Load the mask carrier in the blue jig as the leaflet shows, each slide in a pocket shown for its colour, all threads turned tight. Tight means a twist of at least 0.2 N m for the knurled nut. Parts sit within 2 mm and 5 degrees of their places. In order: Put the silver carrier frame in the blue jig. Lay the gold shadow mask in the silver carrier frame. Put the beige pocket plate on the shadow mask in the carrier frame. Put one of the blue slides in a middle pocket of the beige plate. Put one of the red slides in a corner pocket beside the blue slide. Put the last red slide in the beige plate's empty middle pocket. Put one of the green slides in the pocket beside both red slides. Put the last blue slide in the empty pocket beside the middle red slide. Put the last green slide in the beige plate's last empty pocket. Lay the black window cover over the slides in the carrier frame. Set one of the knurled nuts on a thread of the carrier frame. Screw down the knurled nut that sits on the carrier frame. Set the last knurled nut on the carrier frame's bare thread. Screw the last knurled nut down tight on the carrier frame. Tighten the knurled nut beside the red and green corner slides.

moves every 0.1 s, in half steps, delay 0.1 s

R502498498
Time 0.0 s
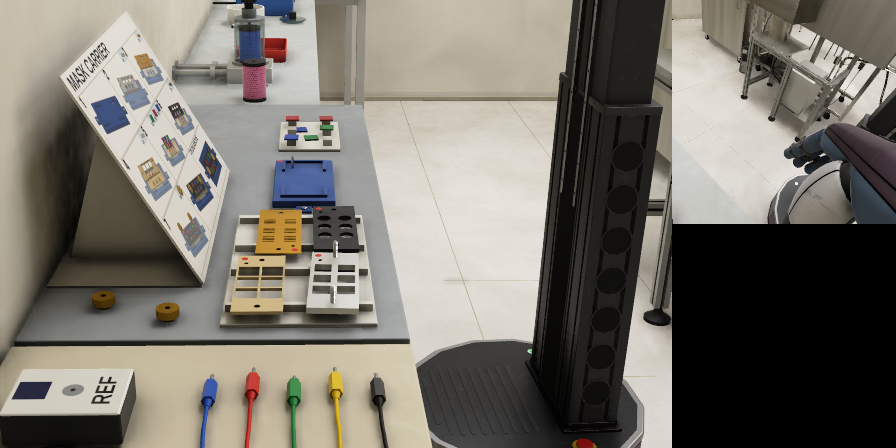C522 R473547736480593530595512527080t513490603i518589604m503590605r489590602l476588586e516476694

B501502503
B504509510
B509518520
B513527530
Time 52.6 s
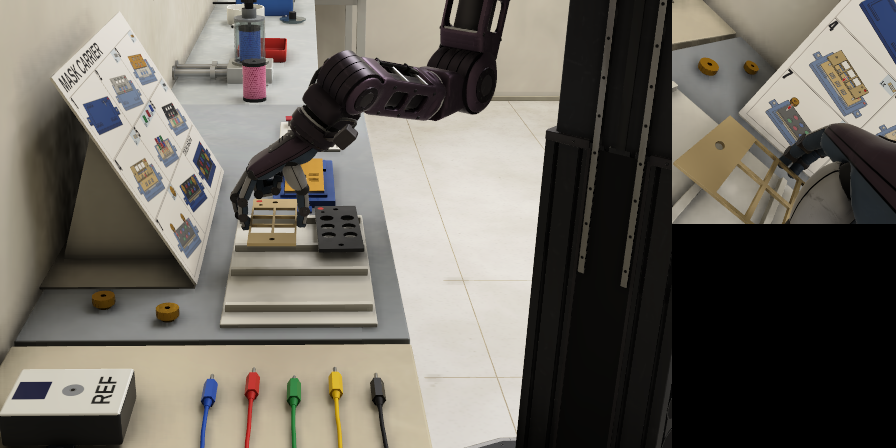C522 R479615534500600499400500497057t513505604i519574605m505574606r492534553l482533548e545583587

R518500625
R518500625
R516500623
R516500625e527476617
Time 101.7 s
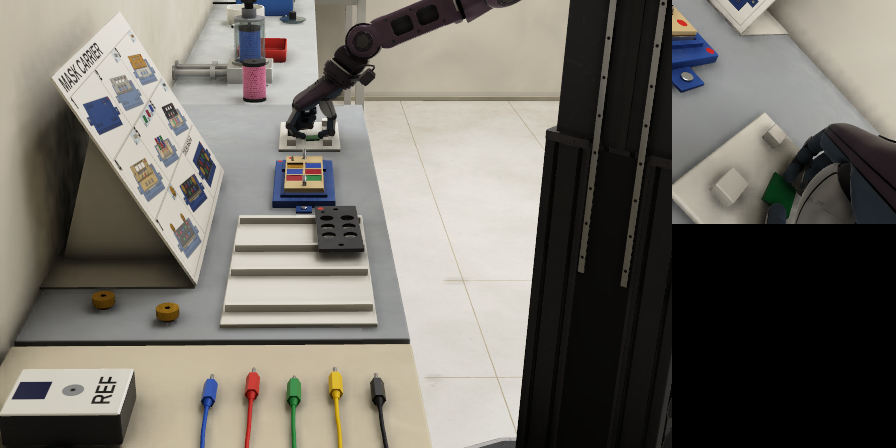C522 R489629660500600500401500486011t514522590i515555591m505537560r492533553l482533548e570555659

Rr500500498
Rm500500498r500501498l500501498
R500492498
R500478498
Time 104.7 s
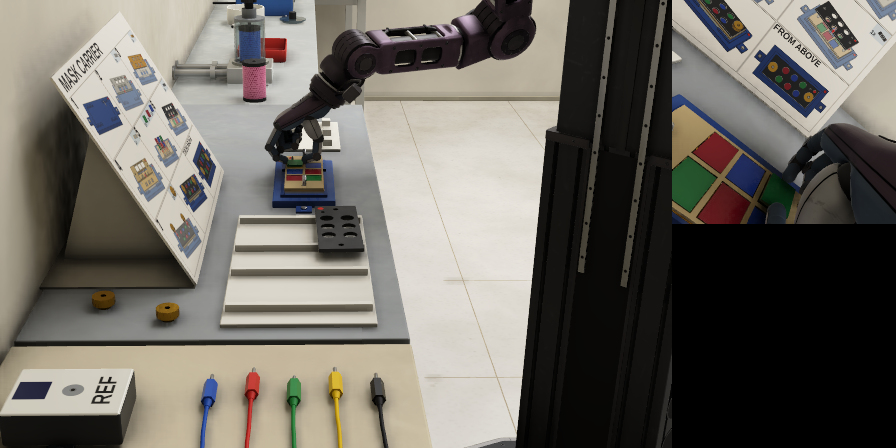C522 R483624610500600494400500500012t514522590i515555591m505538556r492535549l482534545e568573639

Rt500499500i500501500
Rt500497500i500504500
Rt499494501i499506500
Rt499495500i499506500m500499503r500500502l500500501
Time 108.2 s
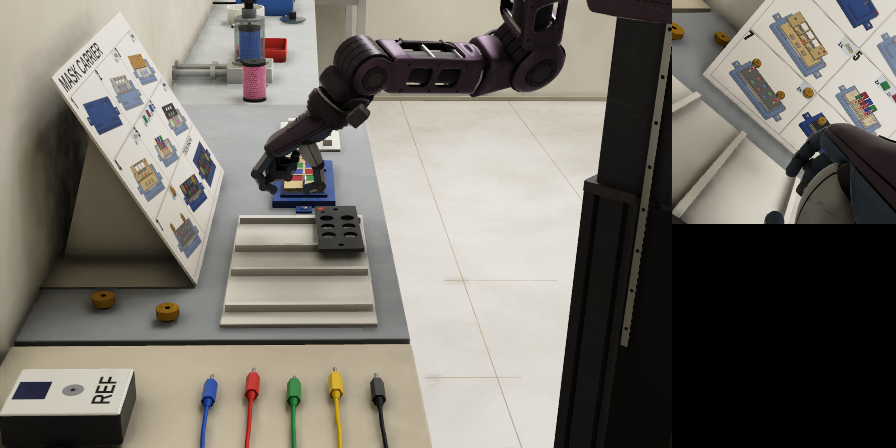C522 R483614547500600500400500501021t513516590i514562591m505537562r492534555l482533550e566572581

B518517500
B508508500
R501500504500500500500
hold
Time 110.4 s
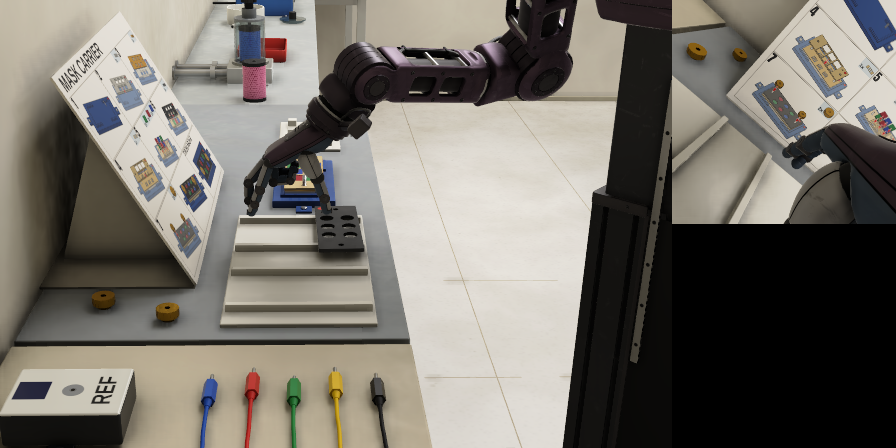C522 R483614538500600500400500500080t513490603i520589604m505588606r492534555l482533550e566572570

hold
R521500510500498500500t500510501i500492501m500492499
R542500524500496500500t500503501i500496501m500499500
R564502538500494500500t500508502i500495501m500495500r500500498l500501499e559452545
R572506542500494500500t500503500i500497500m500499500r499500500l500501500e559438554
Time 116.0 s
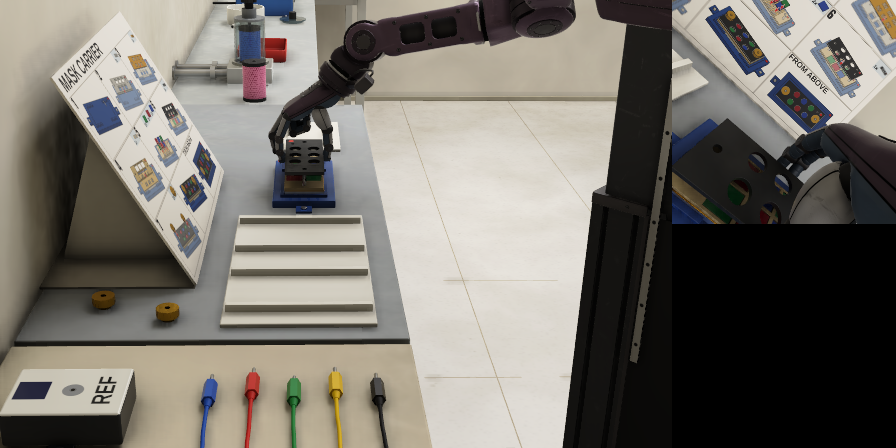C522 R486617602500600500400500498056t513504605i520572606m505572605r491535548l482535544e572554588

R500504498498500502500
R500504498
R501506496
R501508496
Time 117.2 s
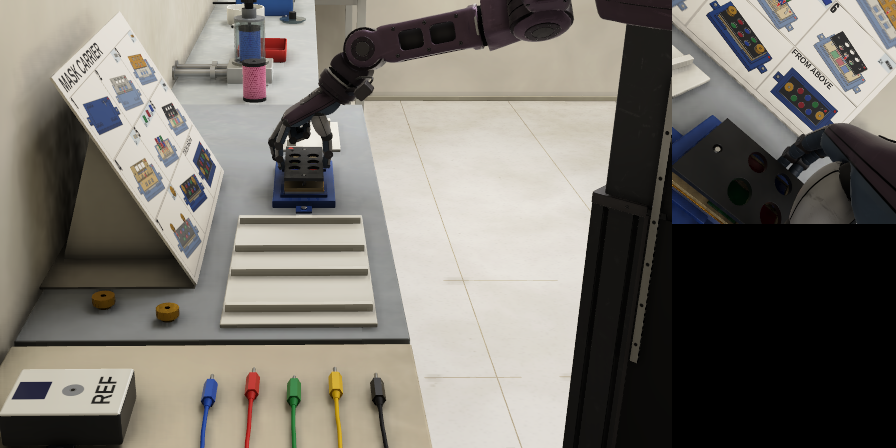C522 R486619602499600499400499498056t513504605i520572606m505572605r491535548l482535544e571555587

R500512498
R500510498t501506500i499497500m500497500
R500506498t500502500i500499500m500499500
Rt500499500i500501500m500501500
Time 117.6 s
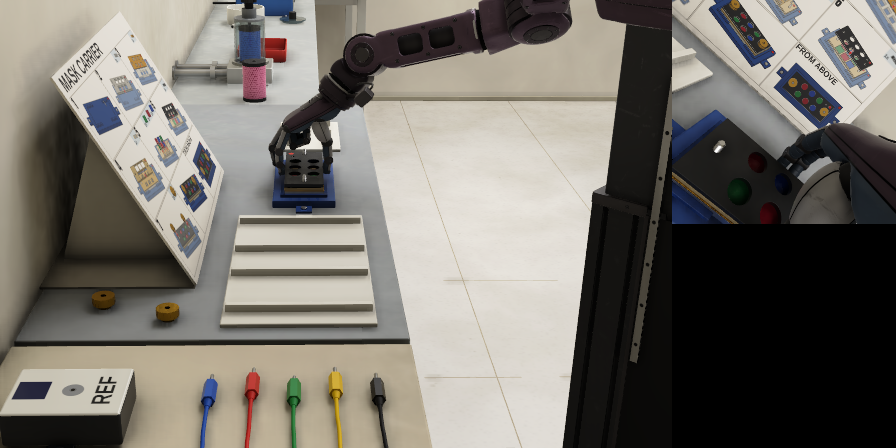C522 R486622602499600499400499498056t513504605i520572606m505572605r491535548l482535544e570556586

Rt500497500i500503500m500503500
Rt500495500i500505500m500505500
hold
Rt500499500i500504500m500504500r500500501l500499502
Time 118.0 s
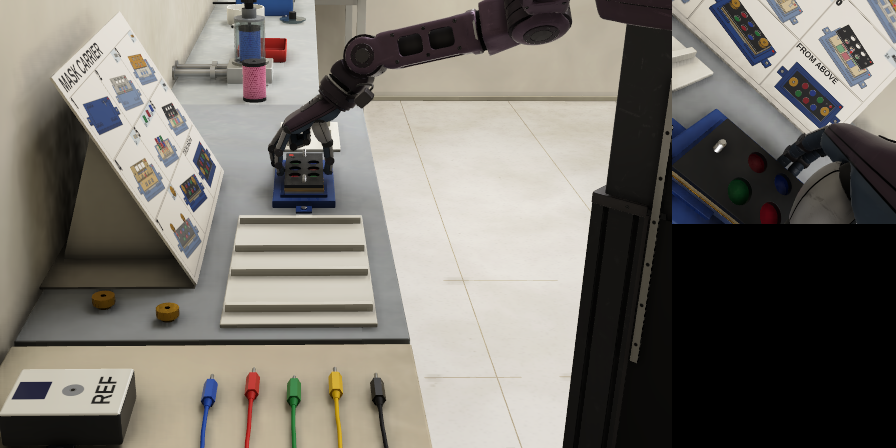C522 R486622602499600499400499498064t513500605i520576606m505576605r491535548l482535544e570556586

R499500496m500503500
Rt500501500r500499505l501498503
Rl501499503
hold
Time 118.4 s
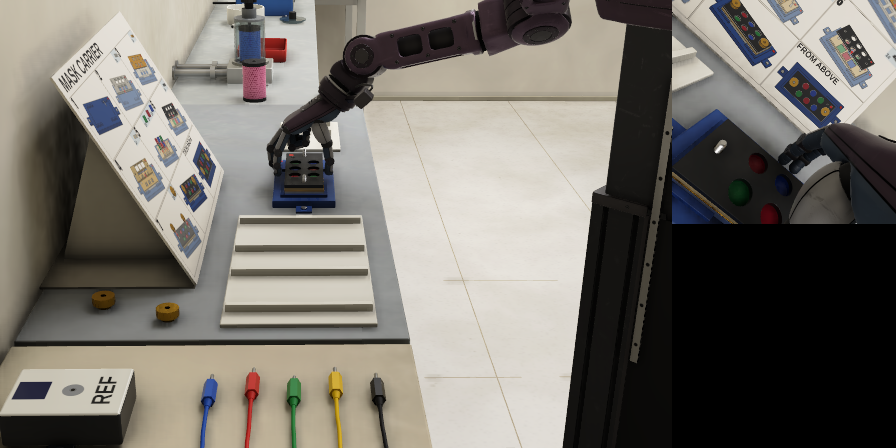C522 R486622602499600499400499498067t513499604i520579606m505580605r491534551l482533547e570557586

Rl500499502
Rr500500502l500500501
Rl500500502
R500490498
R500474498502500498500r500500501
R500464498
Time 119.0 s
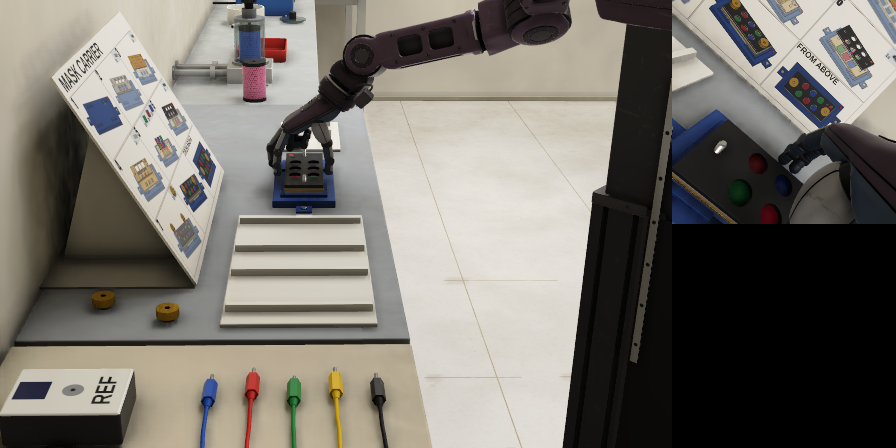C522 R486622602499600499400499498067t513499604i520579606m505580605r491534555l482533550e570556586

R501464496
R501476496
R501488496
hold
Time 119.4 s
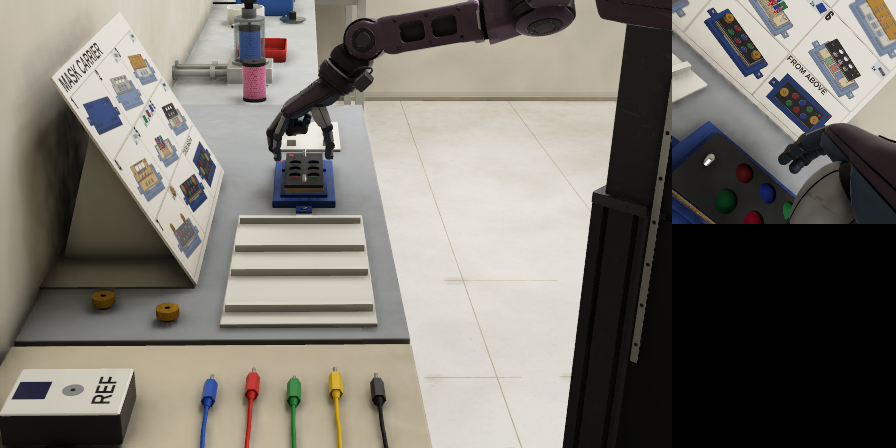C522 R486616602500600500400500498067t513499604i520579606m505580605r491534555l482533550e572554588

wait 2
Rt500499500i500501500m500499500
Rt500497500i498504500m499488498
Rt500494499i496507499m499467485
Rt500492499i494508498m500462469
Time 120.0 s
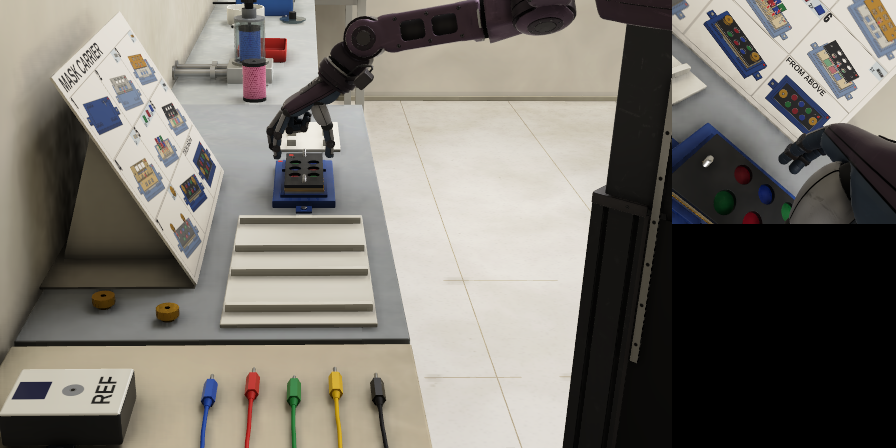C522 R486615602500600500400500498068t513498604i520581606m505577605r491534555l482533550e572553588

Rt500493499i495506498m501470464
Rm501487474
Ri498501500
Rm500499495
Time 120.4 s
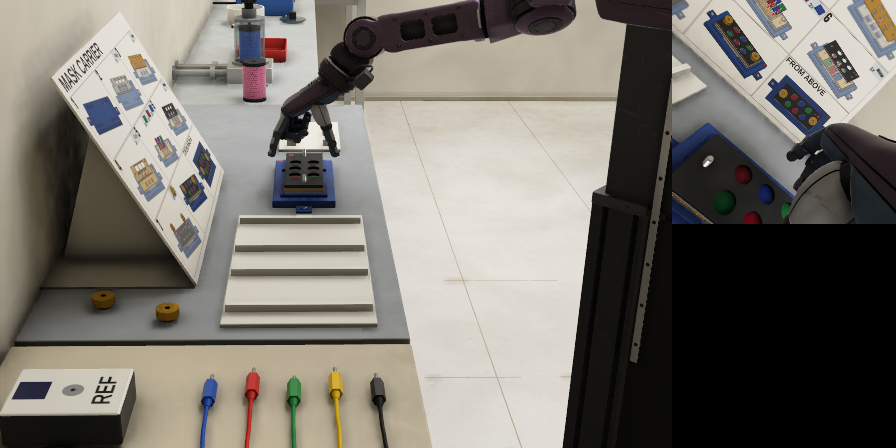C522 R486615602500600500400500498060t513490603i514588604m505538572r491534555l482533550e572553588

Rm500500496
R498494487t500511501i500488501
R495484471
R490482441t500514501i500487501
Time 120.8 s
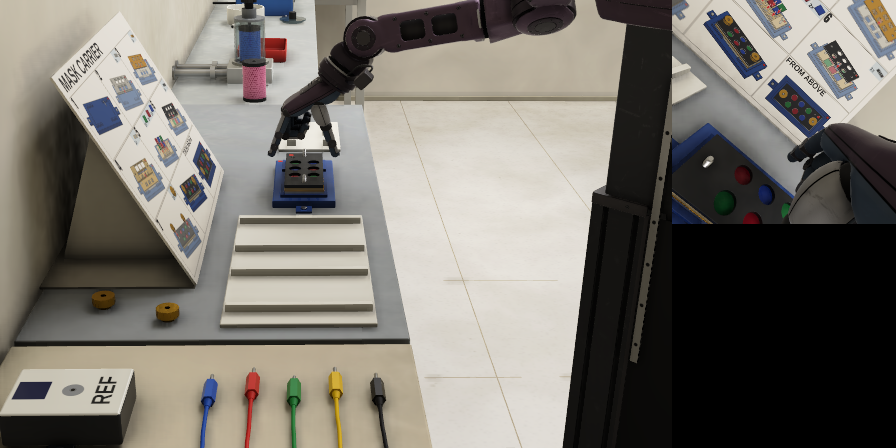C522 R486615601500600500400500498057t513491604i513586605m505536563r491534555l482533550e572553588

R486490412t500512500i500487500
R482496387t500512500i500488500
R481500372t500503500i500497500
R478500366t500508500i500494500m500500498r500500498l501500498
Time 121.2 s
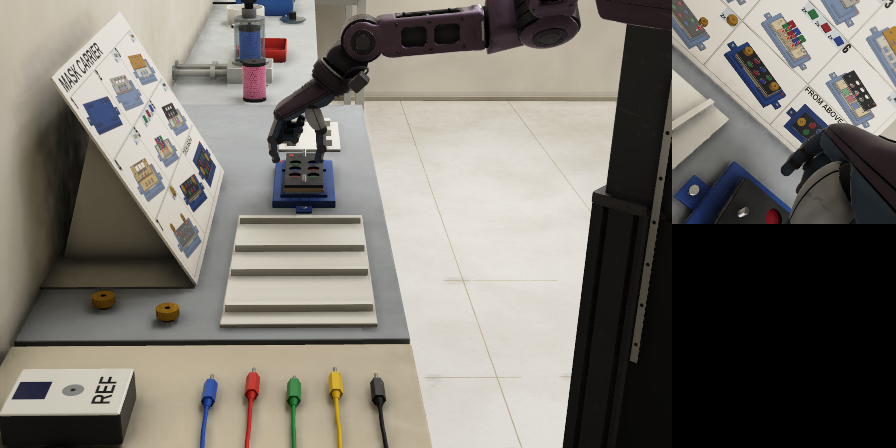C522 R484613585500600500400500499031t513508605i513568605m505536562r491534555l482533550e573559584

R478500366t500502500i500498500m500501500r500499500l501500500e475562435
R478498366t500503500m500500501
R478500364i500498500m500500501r500500501e462548438
R478500364t500506499i500493499m500500499r500501499l500500499e456536451
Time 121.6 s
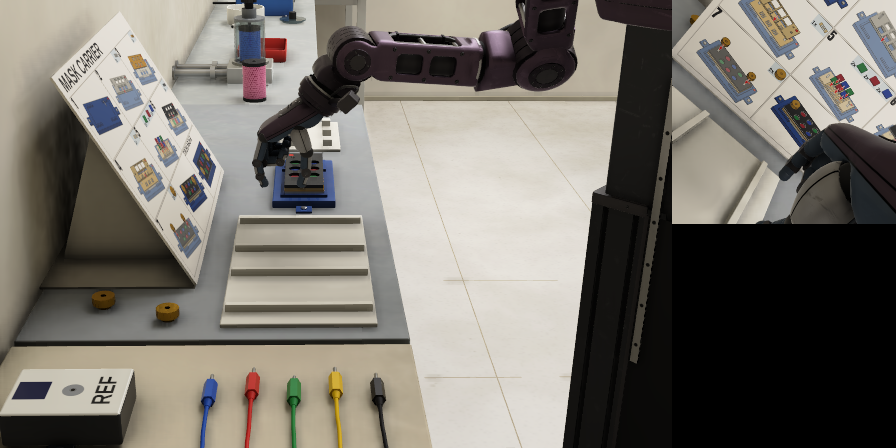C522 R479613559500600500400500499025t513513605i513565605m505537562r491533555l482533550e569571571

R480500366t500502500i500497500m500500499r500501500l500501500e451532446
R480500366t500501500i500502500m500500501r500500501l500500501e444528449
R478500366500498500500t500498500m500500501l500500501e442528437
R477500368e445528421
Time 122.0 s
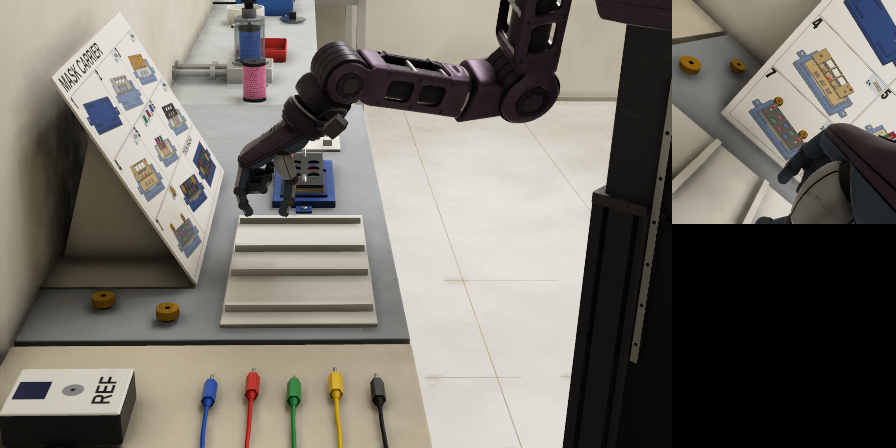C522 R475613531500600500400500499021t513515604i513562605m505536562r491534555l482533550e559578560

R478500366e444524415
R466504372e438514416
R446512384e428506414
R429520412
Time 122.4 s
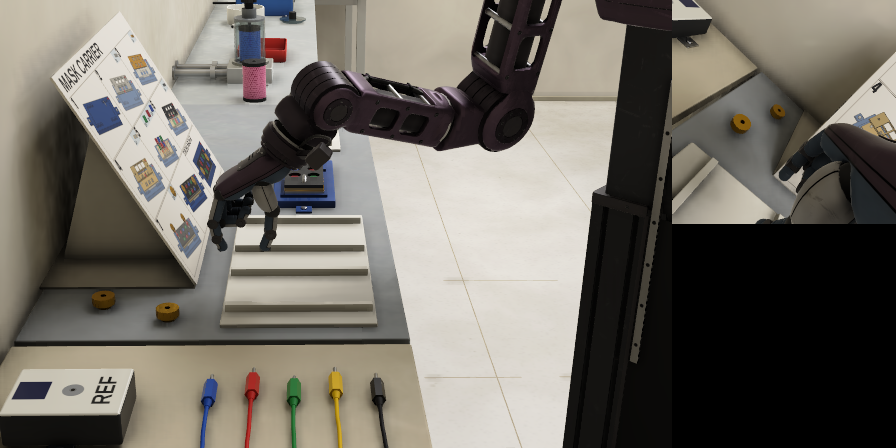C522 R470613505500600500400500498024t513514604i513564605m505537562r491534556l482533551e548583543

R417526442
R424524470
R442518485
R466510496
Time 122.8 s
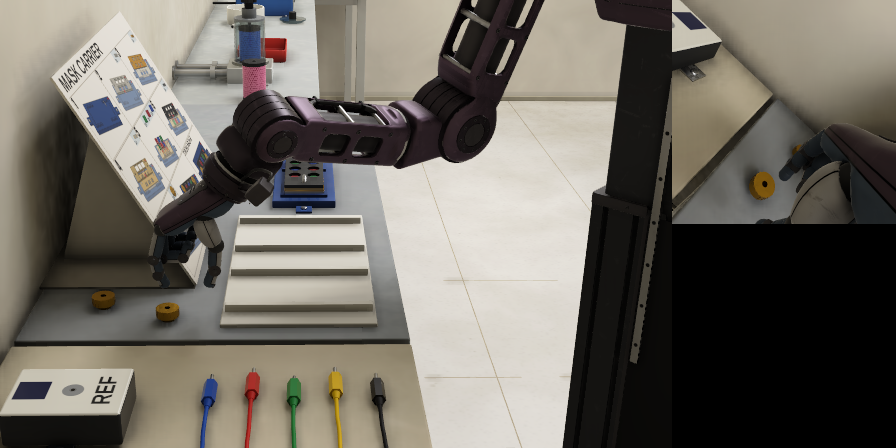C522 R454618491500600500400500498024t513514604i513564605m505537562r491534556l482533551e533581530

R486504499
hold
hold
hold
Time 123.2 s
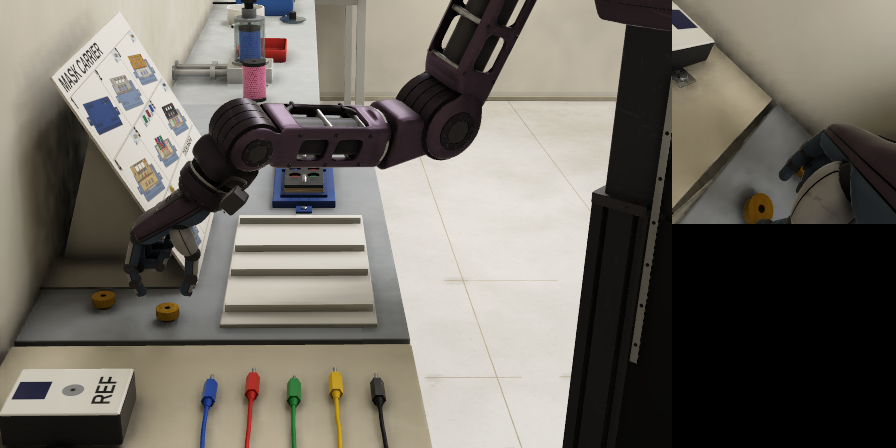C522 R449619490500600500400500498024t513514604i513564605m505537562r491534556l482533551e530580528

hold
hold
R504498501
hold
hold
R502500500
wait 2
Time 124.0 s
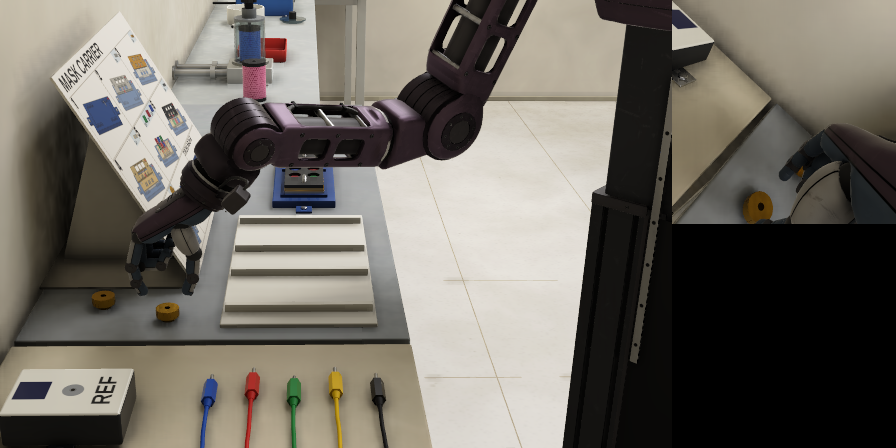C522 R450619491500600500400500498024t513514604i513564605m505537562r491534556l482533551e530580528

R502514500
R504530501
R506534499
R504528499
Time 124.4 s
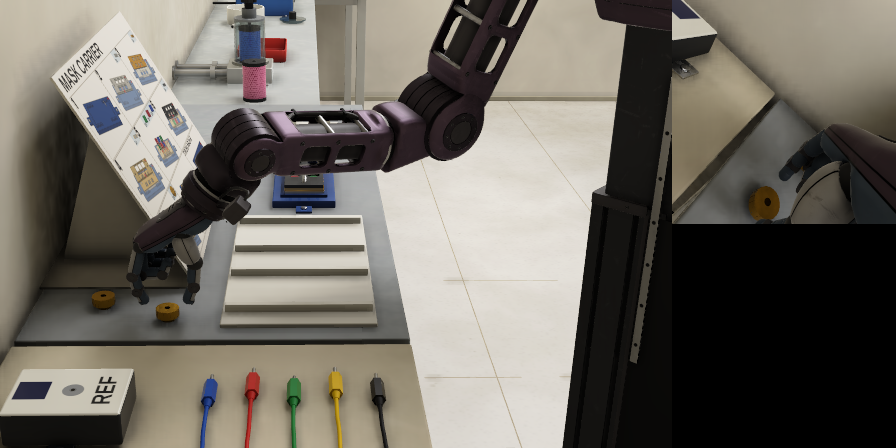C522 R450623491500600500400500498024t513514604i513564605m505537562r491534556l482533551e530580528

R502516498
hold
hold
Rt500505500i500496500
hold
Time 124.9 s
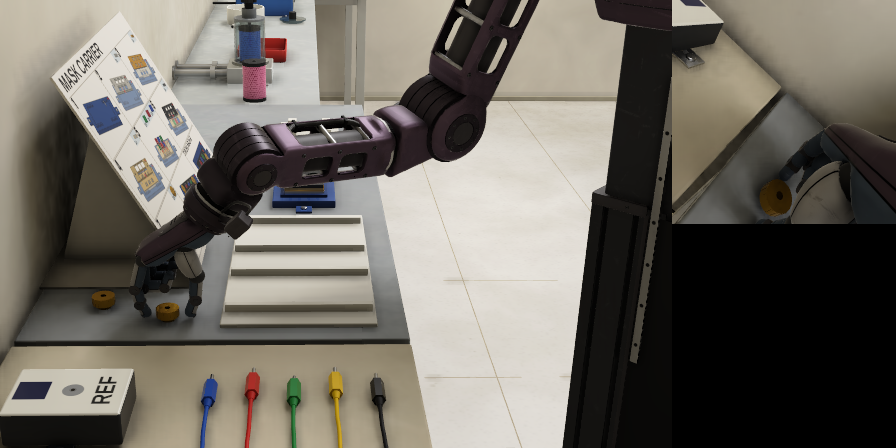C522 R450626491500600500400500498024t513514604i513564605m505537562r491534556l482533551e531580528

Rt500505500i500495500
Rt500504500i500496500
Rt500504500i500496500
Ri500496500
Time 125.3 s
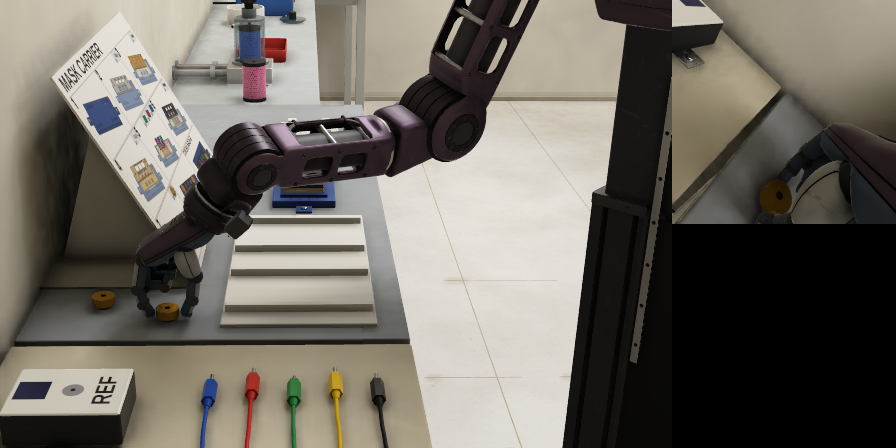C522 R450626491500600500400500498017t513519604i513560605m505536562r491534556l482533551e531580528

Rt500504500i500495500
Rt500501500i500499500
Rt500505499i500495499m500500499r500500499l500500499
Rt500510497i501490497m500500497r500500497l501500498
Rt501512497i502489497
Rt501512497i502488497m500500497l501500498
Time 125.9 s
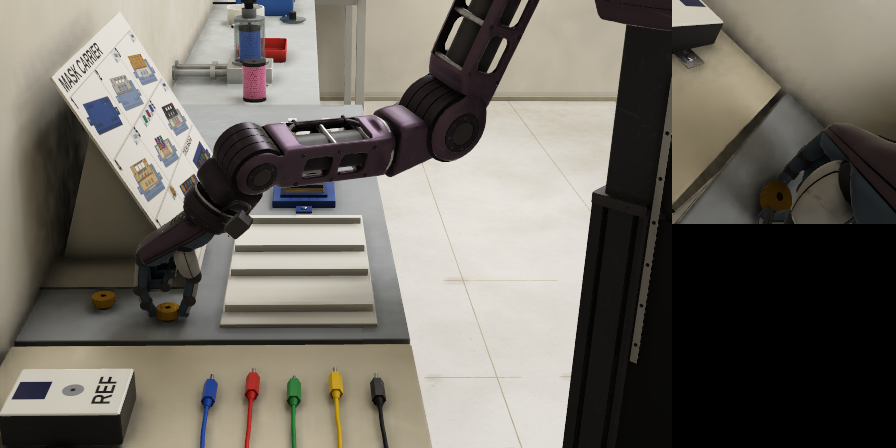C522 R450626491500600500400500498011t513523604i513556605m505537560r491534554l482533549e531580528

Rt501510498i501490498m500500497r500500498l501500498
Rt500506499i500494499r500500498
Rt500505499i500495499m500500497r500500498l500500498
Rr500500498
R502486500r500501498
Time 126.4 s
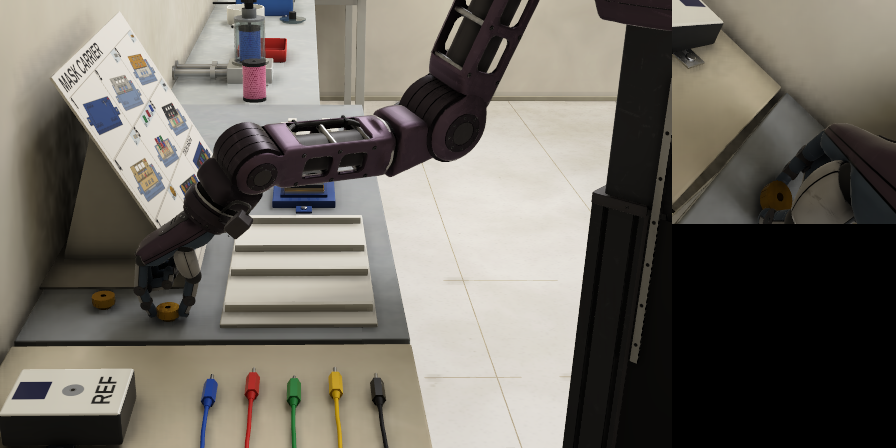C522 R450626491500600500400500498011t513522604i513556605m505537557r492534552l483533547e531580528

R502466500l500501499
R510446502
R526434505
R549444521t501507498i501493498
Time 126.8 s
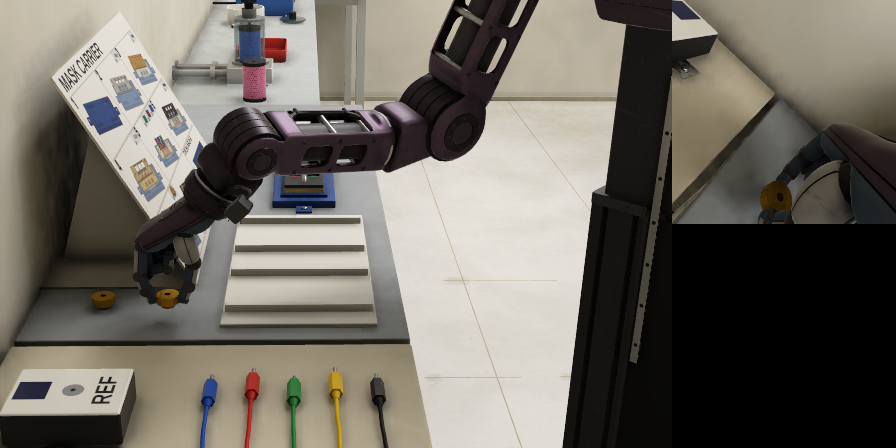C522 R450622491500600500400500498012t513522604i513557605m505537555r492534550l482533546e531580529

R575468544t501508498i501492498r500501499l500500499
R582488574t501509498i501491498m500501499l500501499
R567496600t501510497i501490497m500501498r500501498l500501498
R548500616t501511497i501489497e557486600
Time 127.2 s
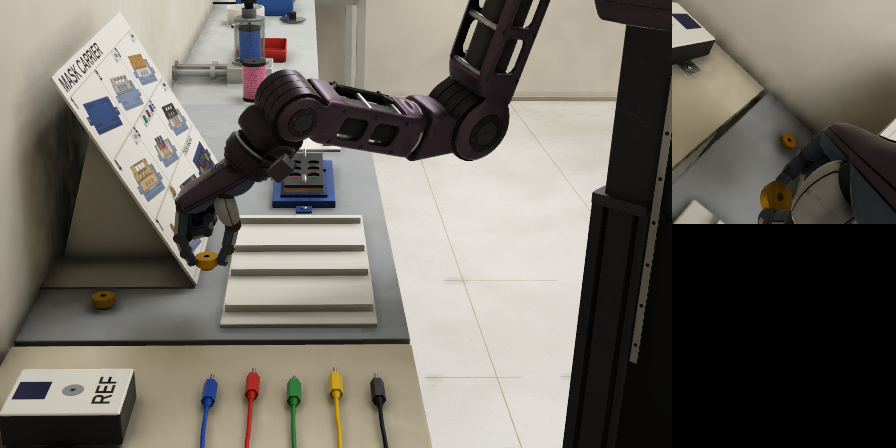C522 R463613499500600500400500498011t513522604i513556605m505537555r492535549l482534545e542582538

R537500623t501512497i502488497
R535500622m500500499r500501499
R533500620
R533500622
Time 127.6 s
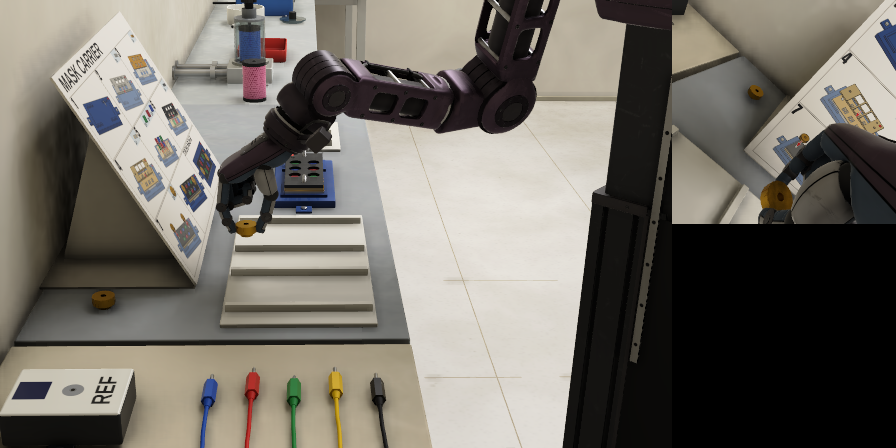C522 R471613524500600500400500498011t513523604i513556605m505538553r492536548l482535543e553578558

R533500622
R533500622
R531500620
R533498622
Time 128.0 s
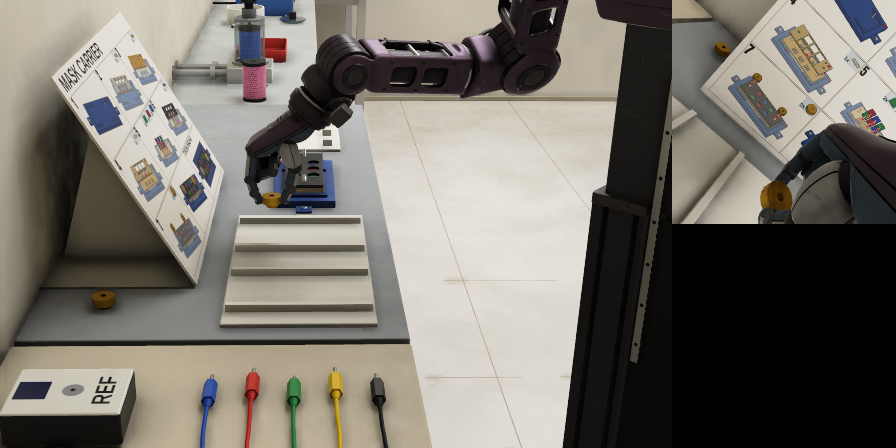C522 R478613549500600500400500498011t513523604i513556605m505538553r492537547l482535543e564569574

R533498622
R530498615
R526500602e522450537
R521504577e518478513
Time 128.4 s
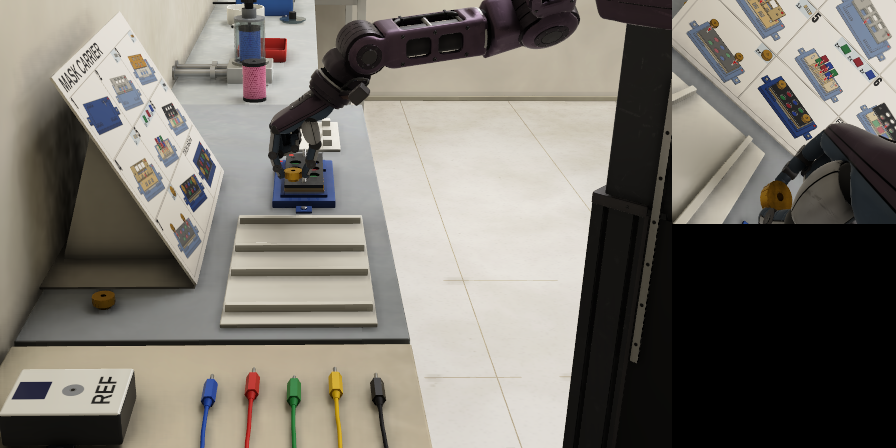C522 R484613574500600500400500498011t513523604i513556605m505538553r492537547l482535543e572556586

R514512547e511500496
R507512520e503508492
R503506505t501510498i500490497
Rt501506499i500494498
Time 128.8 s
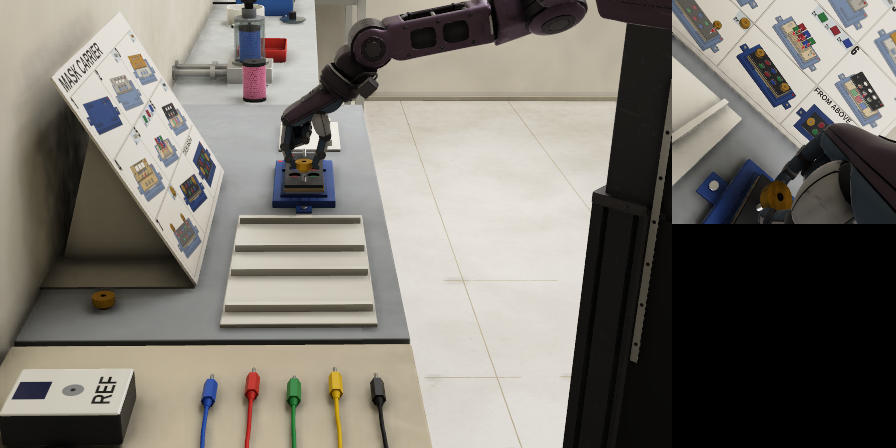C522 R487614586500600500400500498011t513523604i513556605m505538553r492537547l482535543e575553588

Rt501505499i500495499m500500501r500499501l500500501
Rm500500502r500499502
hold
Rt500505499m500500502l501499501
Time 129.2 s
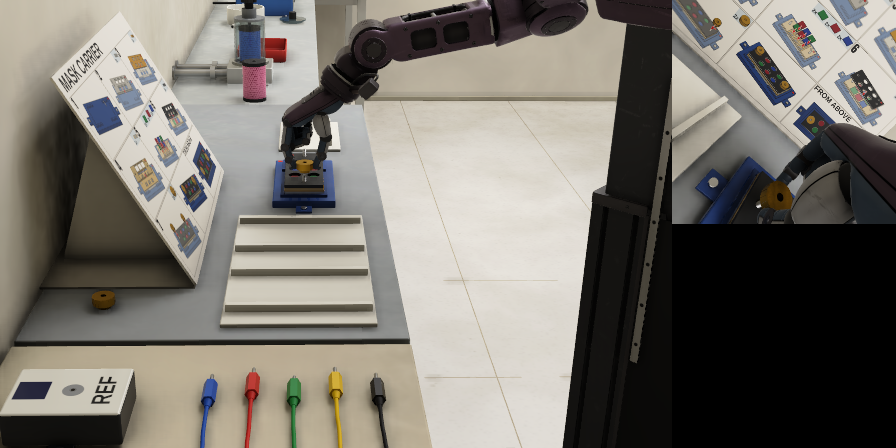C522 R487615586500600500400500498012t513522604i512557605m505537554r492536548l481535544e575553587

R499500496
R497500493
hold
hold
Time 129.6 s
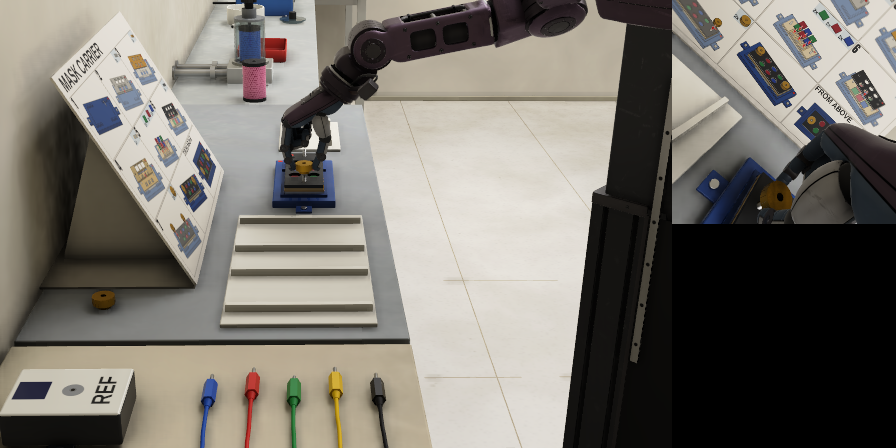C522 R487615586500600500400500498012t513522604i512557605m505537555r492535549l482534545e575554587

hold
R500502498
R500508498
R498510498
R498510498
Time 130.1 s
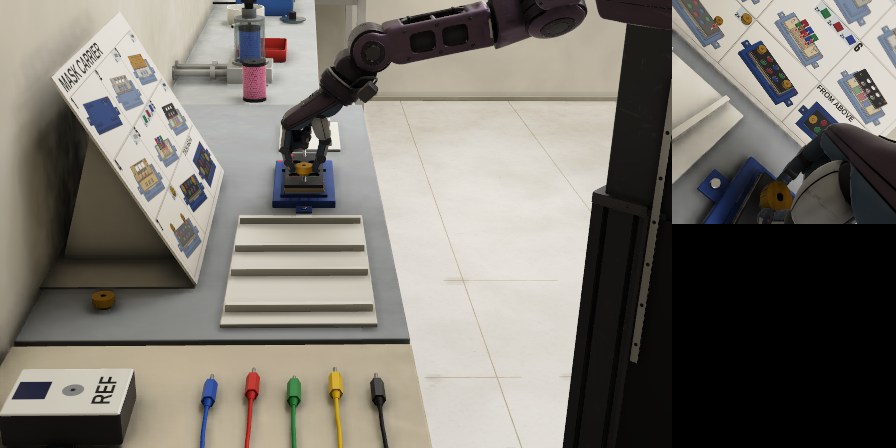C522 R487616586500600500400500498012t513522604i512557605m505537555r492535549l482534545e575554587

R501508496
R501508496
R500506498
hold
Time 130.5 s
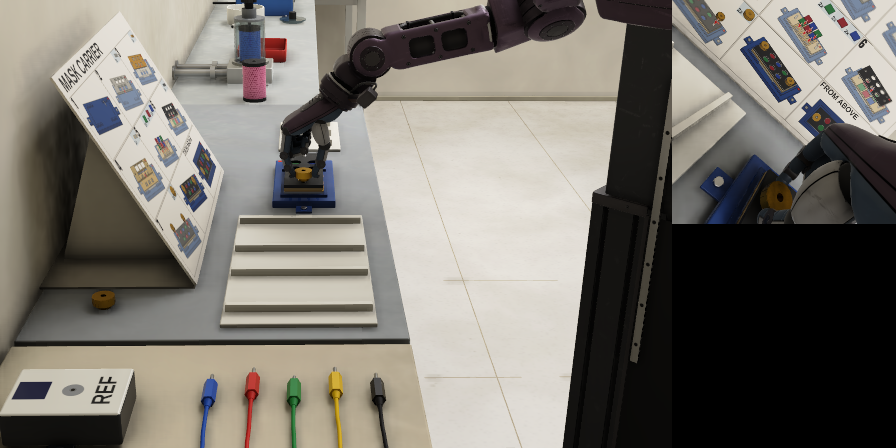C522 R487618586500600500400500498012t513522604i512556605m505537555r492535549l482534545e574555586

hold
Rt500509498i501491498
Rt500499500i500501500m500500502r500500501l500500501
Rt500495500i500505500r500500502l500500502
Rt496495500i504505500m500500503r500500503
Rt490499500i509501500l500500502
Rt486504500i514496500m500500502
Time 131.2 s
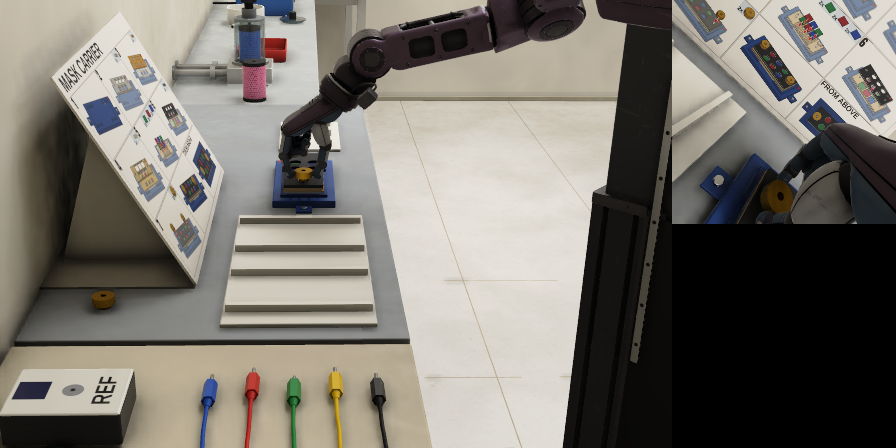C522 R487618586500600500400500498017t513519605i513560605m505537557r492535551l482534546e574555586

Rt487507500i513493500r500499501l501499501
Rt493508500i506492500m500500502r500499501l501499501
Rt502510500i499491499
Rt508511499i494489497r500500501l500500501
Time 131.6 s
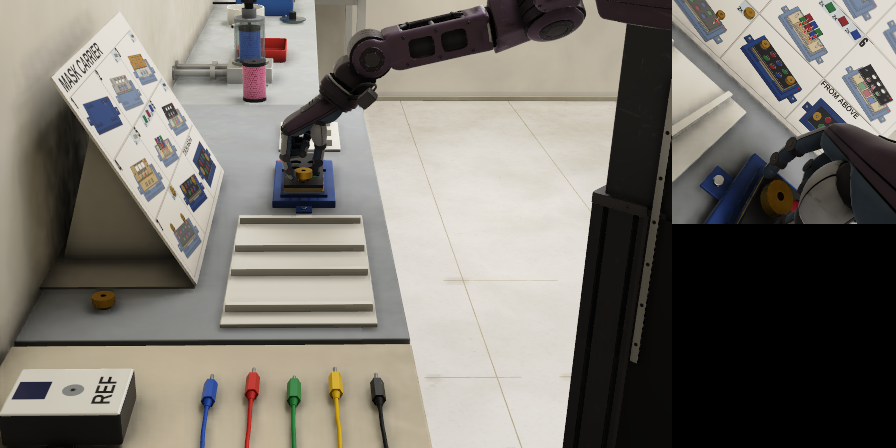C522 R487618586500600500400500498010t497523605i528554606m505537559r492535553l482533548e574555586

Rt510508500i494491498
Ri495494498
Rt509505499i495494498r500500501
Rt509506498i494494497
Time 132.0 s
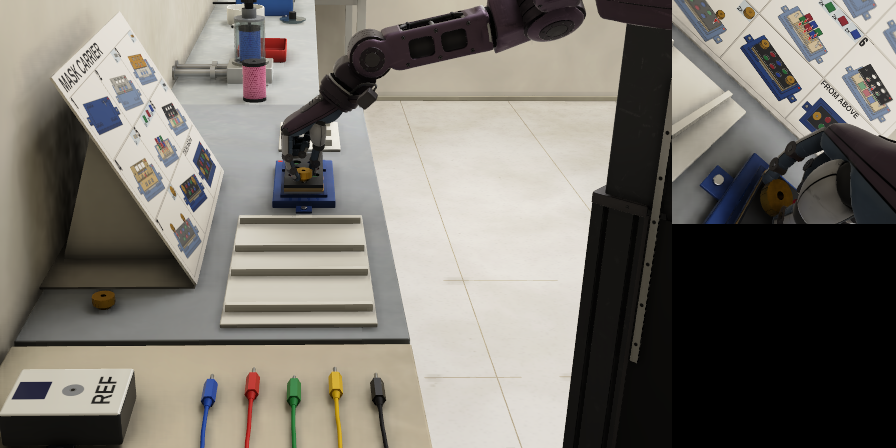C522 R487618586500600500400500498004t501527605i525550606m505537560r492535554l482533549e574555586

Rt511506498i494494497m500500501
Rt511507498i493494497
Rt511508497i494493497
Rt510509497i494492497l500500501
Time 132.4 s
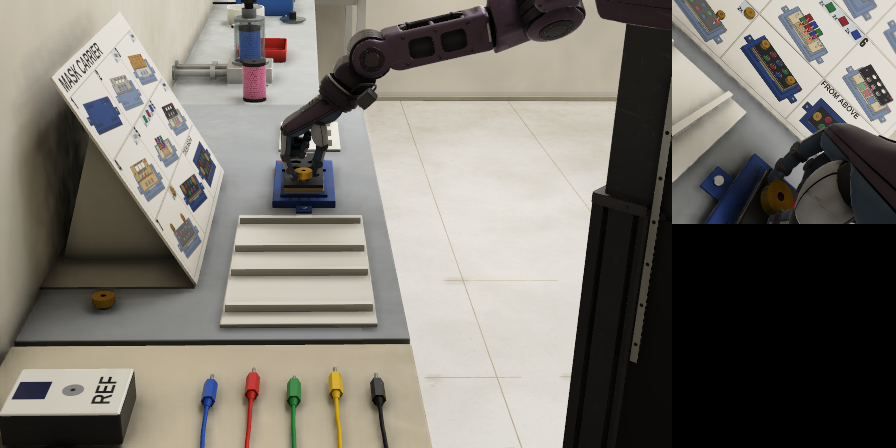C522 R487618586500600500400500498009t505524605i520554605m505537561r492535554l482533549e574555586

Rt509510497i497491498
Rt505500500i497501500
Rt503498500i499503500
Rt502495500i499505500
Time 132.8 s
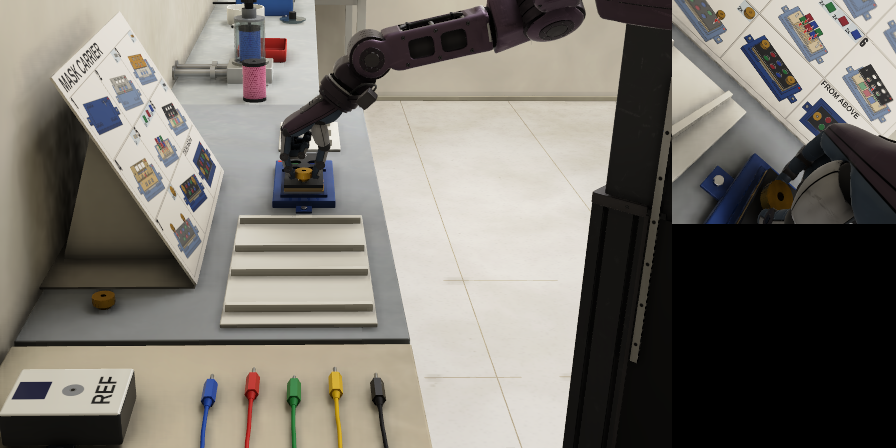C522 R487618586500600500400500498012t513522605i513556606m505537561r492535555l482533550e574555586

Rt499496500i500504500
Rt492498500i506502500
Rt486502500i512497500
Rt484506500i515494500
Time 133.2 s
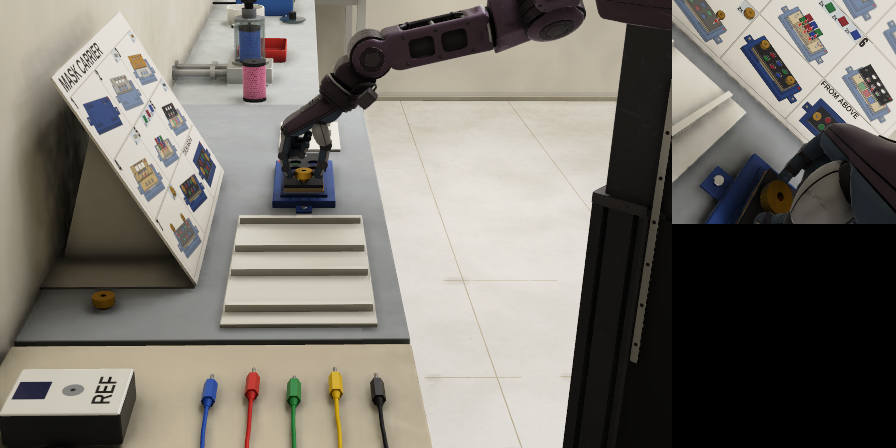C522 R487618586500600500400500498018t513518605i514561606m505537561r492535555l482533550e574555586

Rt489508500i510492500
Rt498509500i502491499
Rt506511499i496489498
Rt509512499i494489497
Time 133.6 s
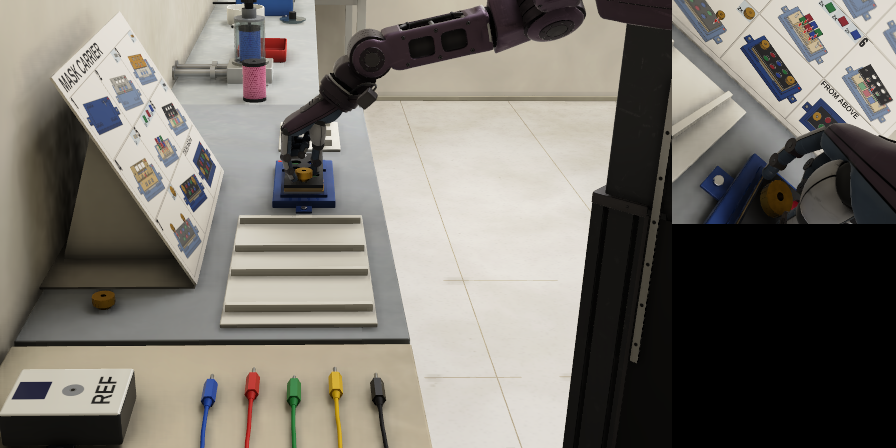C522 R487618586500600500400500498008t497525605i527553606m505537561r492535555l482533550e574555586

Rt509507499i495493498
Rt509505500i495494498
Rt510505499i495495498
Rt510506498i494494497
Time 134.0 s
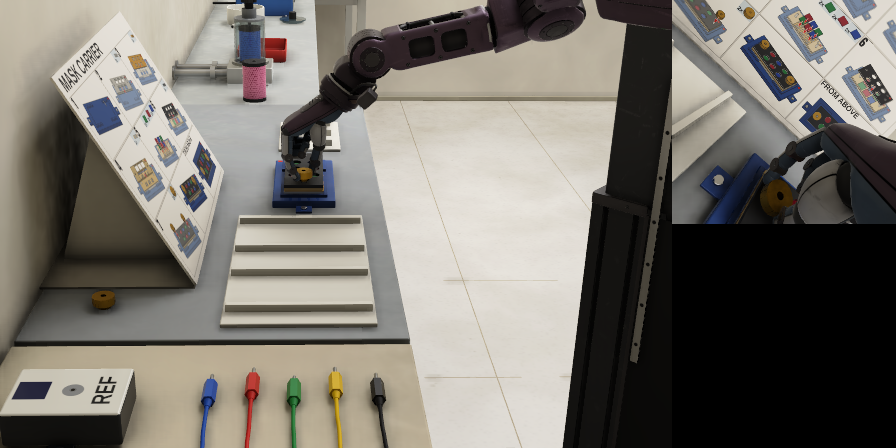C522 R487618586500600500400500498003t500528605i525550605m505537561r492535555l482533550e574555586

Rt511507498i494494497
Rt511508497i493493497
Rt511509497i494492497
Rt510510497
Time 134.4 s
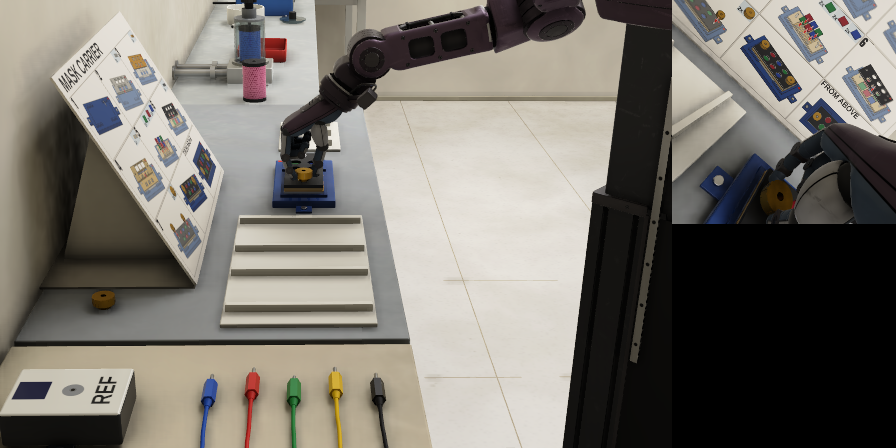C522 R487618586500600500400500498009t506524605i518554605m505537561r492535555l482533550e574555586

Ri498491498
Rt504499500i498502500
Rt503496500i499505500
Rt501495500i499505500
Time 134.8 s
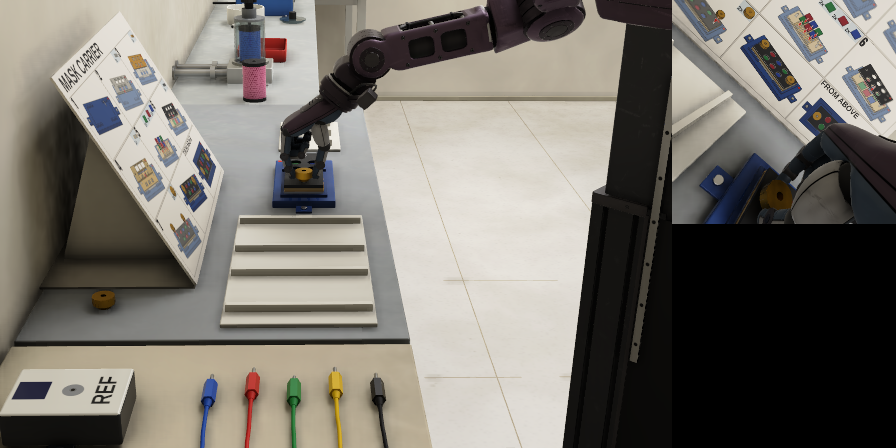C522 R487618586500600500400500498012t513522605i513556606m505537561r492535555l482533550e574555586

Rt496497500i504503500
Rt488500500i510500500
Rt484505500i515495500
Rt486507500i513493500
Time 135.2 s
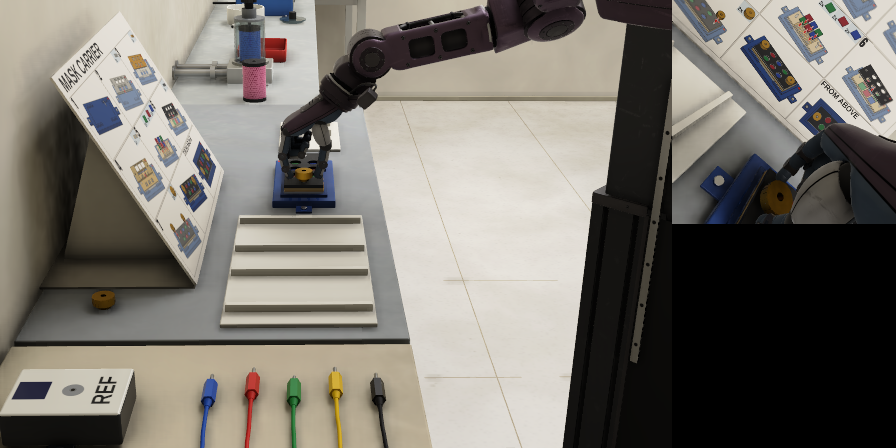C522 R487618586500600500400500498018t510518605i516560606m505537561r492535555l482533550e574555586

Rt494509500i505492500
Rt503510499i497490498
Rt508512499i493489497
Rt510507500
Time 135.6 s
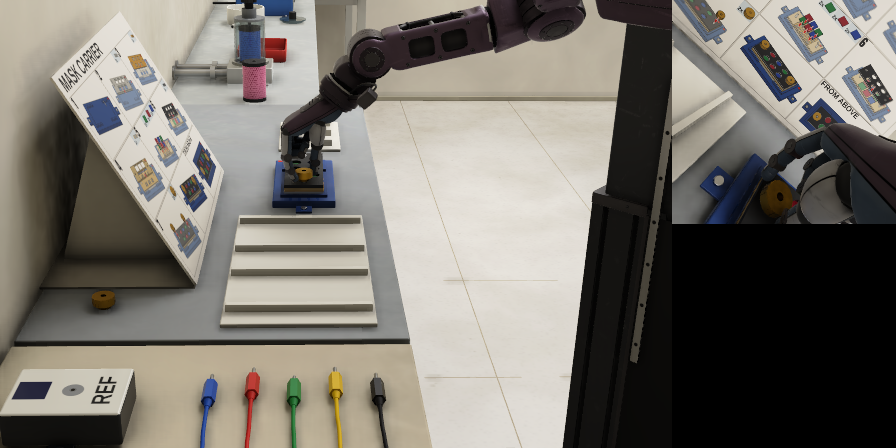C522 R487618586500600500400500498005t498527605i527551605m505537561r492535555l482533550e574555586

Ri496494498
Rt510505499i496494498
Rt510506499i495494498
Rt511507498i494494498
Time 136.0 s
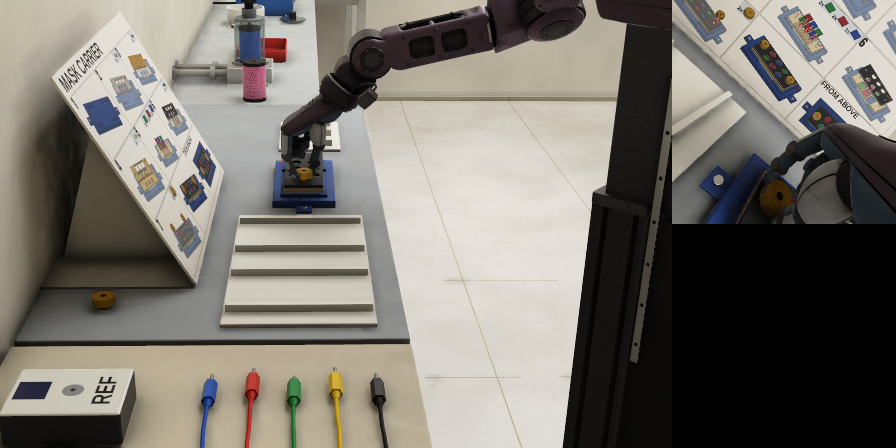C522 R487618586500600500400500498005t501527605i524551605m505537561r492535555l482533550e574555586

Rt511507497i493494497
Rt511508497i493493497
Rt511510497
hold
